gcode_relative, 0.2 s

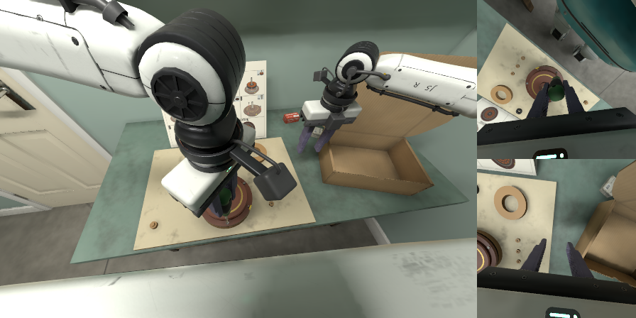R 456 -267 131, 1 0 -100, 1 -100 0, 50. L 265 13 215, 0 1 -100, -77 64 0, 32. Base. Camera 143 -6 531, 59 -5 -81, -9 -100 0

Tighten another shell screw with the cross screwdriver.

T2 G91 G1 X0.1 Y-0.1 Z-0.1 A-0.5 B0.5 C-25.5 S22.6
